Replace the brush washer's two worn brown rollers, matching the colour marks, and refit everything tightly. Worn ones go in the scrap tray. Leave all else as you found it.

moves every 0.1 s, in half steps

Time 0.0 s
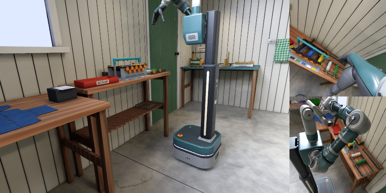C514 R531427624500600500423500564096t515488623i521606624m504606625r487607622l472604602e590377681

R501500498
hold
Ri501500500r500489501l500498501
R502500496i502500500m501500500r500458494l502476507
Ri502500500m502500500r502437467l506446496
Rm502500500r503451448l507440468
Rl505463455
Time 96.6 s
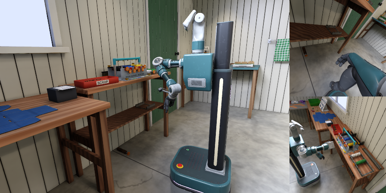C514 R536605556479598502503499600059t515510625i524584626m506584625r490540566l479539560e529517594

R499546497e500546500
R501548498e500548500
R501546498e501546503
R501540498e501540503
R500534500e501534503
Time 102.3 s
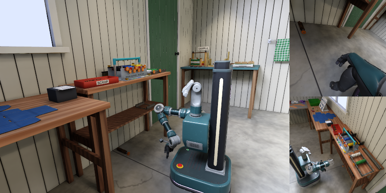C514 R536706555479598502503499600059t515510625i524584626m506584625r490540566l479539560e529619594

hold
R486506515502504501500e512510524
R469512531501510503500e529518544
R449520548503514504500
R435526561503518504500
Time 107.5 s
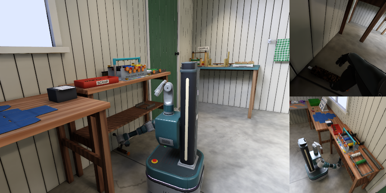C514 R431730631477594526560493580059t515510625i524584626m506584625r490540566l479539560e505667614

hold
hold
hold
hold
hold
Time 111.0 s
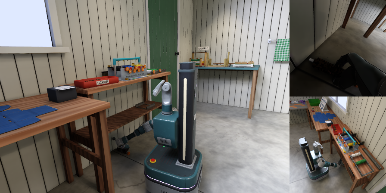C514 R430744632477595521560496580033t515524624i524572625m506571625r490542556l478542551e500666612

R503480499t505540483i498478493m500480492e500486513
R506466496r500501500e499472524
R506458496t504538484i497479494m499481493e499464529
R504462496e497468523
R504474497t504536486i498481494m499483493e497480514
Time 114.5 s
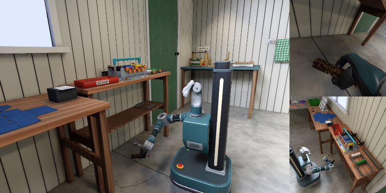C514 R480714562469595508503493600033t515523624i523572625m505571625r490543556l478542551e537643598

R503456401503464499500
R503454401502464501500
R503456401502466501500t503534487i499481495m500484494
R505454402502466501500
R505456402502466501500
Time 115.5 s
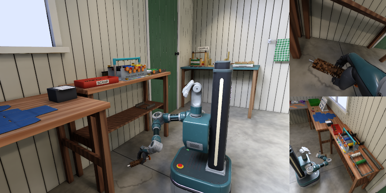C514 R482696522468595495455490589033t514523624i524572625m505571625r490543556l478542551e523633580

hold
Rt503533488i498482495m500485495
hold
hold
R500500500
R500502500
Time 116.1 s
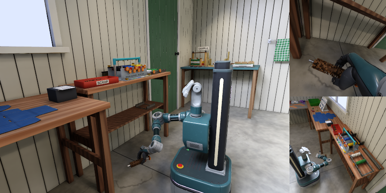C514 R482696522468594495455490589033t514523624i523572625m506571625r490543556l478542551e523633580

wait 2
R500498500
hold
R500496500
R500492500
R500484500e503494504
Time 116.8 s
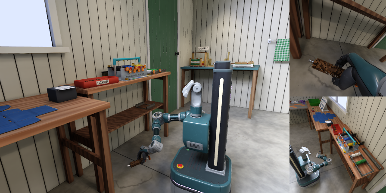C514 R482696522468595495456490589033t514523624i523572625m506571625r490543556l478542551e523633580

R500478500e503486504
R500472500e502474501
R501468498e500466500
R501458498e500460500
R501454498e499456502
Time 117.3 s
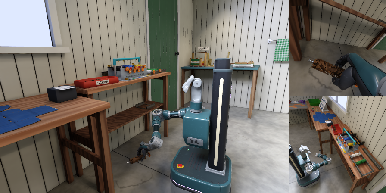C514 R482687522468595495455490589033t514523624i523572625m506571625r490543556l478542551e524627580

R500446500e501452503
R500446500e501452503
R500446500e501452503
R502454501e500454500
R503458499e500456500
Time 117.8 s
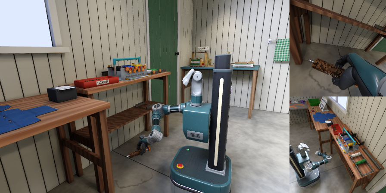C514 R482675522468595495456490589033t514523624i523572625m506571625r490543556l478542551e524614580

R501454498e500456500
R501452498e500456500
R500454500e501456503
R500456500e502456501
R500454500e500454500
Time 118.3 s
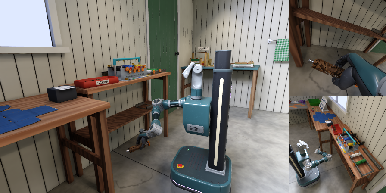C514 R482663522468594495456490589033t514523624i523572625m506571625r490543556l478542551e524603580

R501456498e500456500
R501454498e500456500
R500454500e502456501
R500452500e501454503
R500450500t505533489e501452503
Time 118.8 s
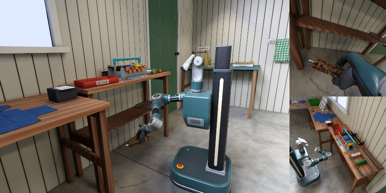C514 R482651522468595495456490589033t514523624i523572625m506571625r490543556l478542551e524591580

R501452498e500454500
R503452499e500454500
R503454499e500456500
R500454500e501456503
R500452500e501454503
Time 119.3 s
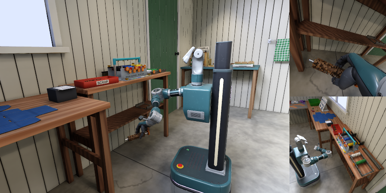C514 R482640522468595495456490589033t515523624i523572625m506571625r490543556l478542551e524579580

R500454500t504532489i498483495e500454500
R501456498e500456500
R501456498m500486495e500456500
R501452498e501456503
R500454500m500485495e501456503
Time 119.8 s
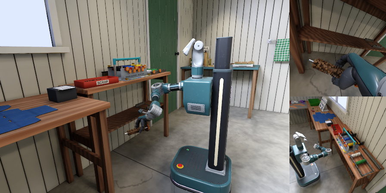C514 R482628522468594495455490589033t515523624i523572625m506571625r490543556l478542551e524568580

R500456500t504533488i499482495e501456503
R502456501e500456500
R503454499e500458500
R501458498e500460500
R501458498e500458500
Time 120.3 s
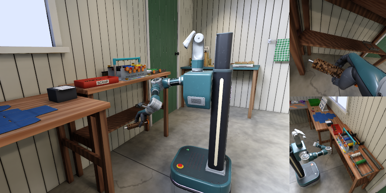C514 R482617522468595495456490589033t514523624i524572625m507571625r490543556l478542551e524557580

R501456498e500458500
R501456498t504532489i498483495e501458503
R500456500e501458503
R500458500e501458503
R501458498e502458501
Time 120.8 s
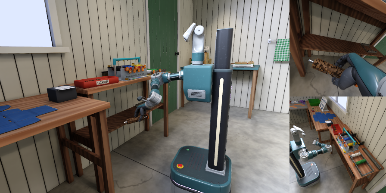C514 R481606522468595495456490589033t514523624i524572625m507571625r490543556l478542551e524546580

R501458498e500458500
R503460499e502460501
R502464501e502462501
R501470498e502468501
R501478498e500478500
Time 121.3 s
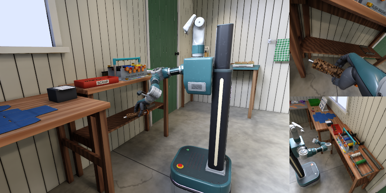C514 R482598522468595495456490589033t514523624i524572625m507571625r490543556l478542551e524536580

R501486498e500488500
Re499490502
hold
hold
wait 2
R503494499
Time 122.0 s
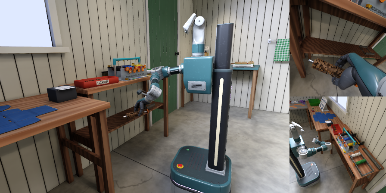C514 R482597522468594495455490589033t514523624i524572625m507571625r490543556l478542551e524534580

R503486499e501492503
R500478500e501482503
R500472500e502474501
R501466498e502466501
R501458498e500458500
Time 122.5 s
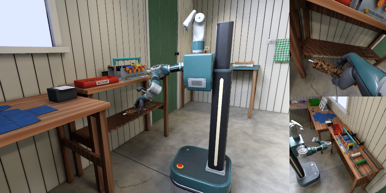C514 R482591522468595495456490589033t514523624i524572625m507571625r490543556l478542551e524529580

R501452498e499454502
R501444498e500452504
R503446499e501452503
R501450498e501452503
R501452498e502452501
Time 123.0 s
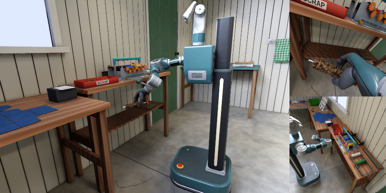C514 R482580522468595495455490589033t514523624i524572625m507571625r490543556l478542551e524517580

R501450498e500452500
R503450499e501452503
R503452499e501452503
R500452500e501452503
R500452500e499452502
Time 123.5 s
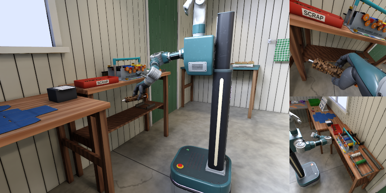C514 R482567522468595495455490589033t514523624i524572625m507571625r490543556l478542551e524505580

R501458498e500460500
R501456498e502460501
R501454498t505532489m499486495e502456501
R501452498e501452503
R503452499e500452500
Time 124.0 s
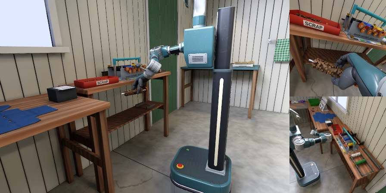C514 R481555522468594495455490589033t515523624i524572625m506571625r490543556l478542551e524494580

R503452499e500454500
R503452499e501454503
R501452498e501454503
R501454498e500454500
R501454498e500456500
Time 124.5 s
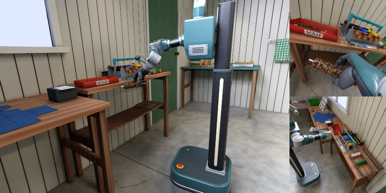C514 R482543522468595495456490589033t515523624i524572625m506571625r490543556l478542551e524482580

R501456498e502456501
R501452498e501454503
R501452498e501454503
R503450499e501452503
R503452499e501452503
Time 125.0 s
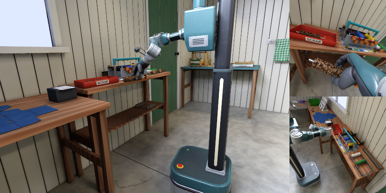C514 R482531522468595495455490589033t515523624i524572625m506571625r490543556l478542551e524470580

R501454498e500452500
R501454498e500454500
R501454498e501456503
R503454499e501456503
R503454499e501456503
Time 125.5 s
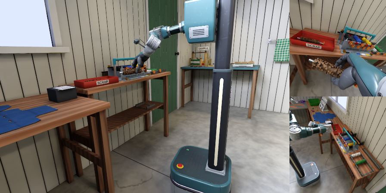C514 R482520522468595495455490589033t515523624i524572625m506571625r490543556l478542551e524458580

R501458498e500458500
R501466498e500462500
R501474498e500470500
R501482498e502482501
R501490498
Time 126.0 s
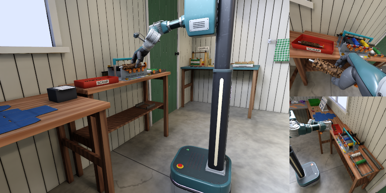C514 R481512522468594495456490589033t515523624i524572625m506571625r490543556l478542551e524450580

hold
hold
hold
hold
hold
B504500500
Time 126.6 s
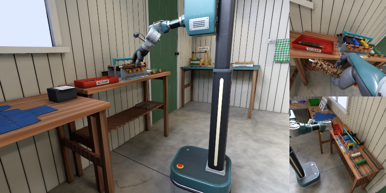C514 R481512522468595495456490589033t515523624i524572625m506571625r490543556l478542551e524450580

B513500500
B525500500
R497500501 B536500500
Rt503533488i497482495 B544500500
B548500499
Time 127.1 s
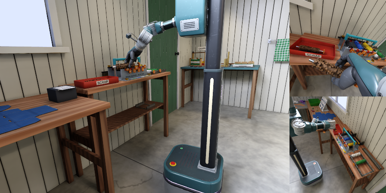C514 R467512530468594495456490589033t515523624i523572625m506571625r490543556l478542551e512450586

B547500499
B542500500
Rt504534488m500485495 B535500500
B525500500
B513500500
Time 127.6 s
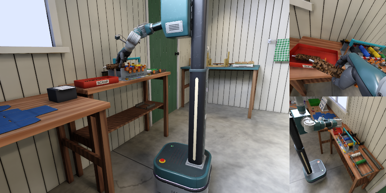C514 R451512539468595495456490589033t515523624i523572625m506571625r490543556l478542551e494450596

hold
hold
hold
hold
hold
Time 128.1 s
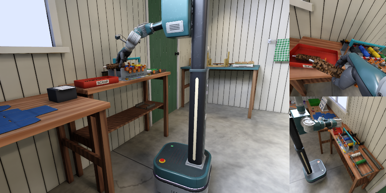C514 R451512539468594495456490589033t515523624i523572625m506571625r490543556l478542551e494450596

hold
hold
hold
R479498505502494501500
R453500514505488503500
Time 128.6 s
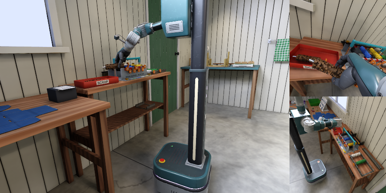C514 R448512540468594495453489588033t515523624i523572625m506571625r490543556l478542551e493449597

R422502526508480506500
R404504530510474507500
R395504534510472507500
R394504536509472509500
R396510537507472508500
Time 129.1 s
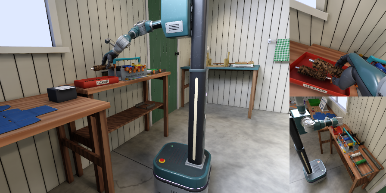C514 R423513548464593494436480574033t515523624i523572625m506571625r490543556l478542551e494443599

R404518534507476508500
R430528527505484507500
R460532518
R483522507
R496508503499498502500
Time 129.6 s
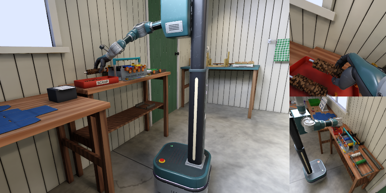C514 R409520554462592493430476567033t515523624i523572625m506571625r490543556l478542551e494446598

Rt503533488i499482495
R503498499500500500500
hold
hold
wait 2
R504498497
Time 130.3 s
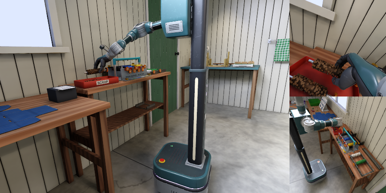C514 R409520554462592493430476567033t514523624i524572625m507571625r490543556l478542551e494446598

R504496496
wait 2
R501498498t504532488i498483495m499486495
hold
R503510499499500502500
R507528504496500503500
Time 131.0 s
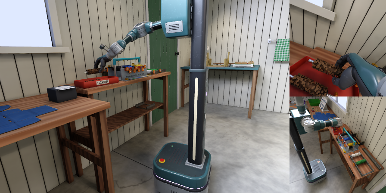C514 R409520554461592493430475567033t514523624i524572625m506571625r490543556l478542551e494447598

R510546507t505534488i498482495m500485495
R508554506496500503500t505535487
R505556503i498481495
R504550500
R503538499t504534488i498482495
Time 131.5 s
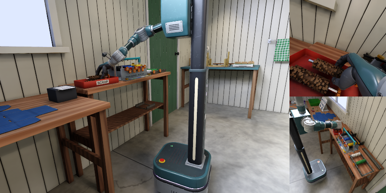C514 R410533555460591491430476567033t514523624i524572625m507571625r490543556l478542551e495456597

R504528497e507532495
R501518498t504533488e508530497
hold
hold
hold
R503498499t502517496i499491498m499493498
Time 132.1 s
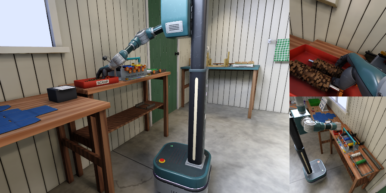C514 R410538555460591491430476567033t514523624i524572625m507571625r490543556l478542551e496461596

Rt500501500i500499500m500499500
Rt500499500i500501500m500501500
Rt500499500i500502500m500502500
Rt500499500i500502500m500502500
Rt500498500i500503500m500502500
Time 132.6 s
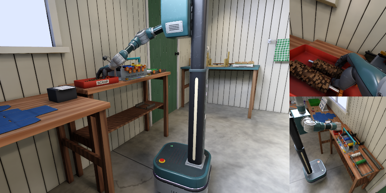C514 R410538555460591491430476567039t514520624i524574625m507574626r490543556l478542551e496461597

Rt501494500i500505500m500504500r500498503l500499503
R501500498i500503500r500499503
Ri499500500m500501500r500498506l501498506
Ri500499500r500499504l501499503
R505488498t501499500i500499500
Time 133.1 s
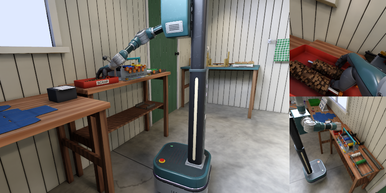C514 R410538555460591491430476567047t515515624i524577625m507577626r490541562l478540556e496461597

R511468496r500500502l500500502
R515448496t500501500r500500502
R518436496t500502500r500500502
R522422496r500500502l501500502
R530408499
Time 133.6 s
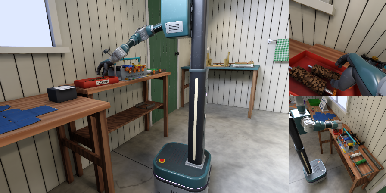C514 R414525555460591491430476567045t515516624i524577625m507577626r490541565l478539558e497452602

R538400504501502498500
R547398508500508496500r500499501
R555414515499514493500
R559442521496522489500
R559466525495526488500
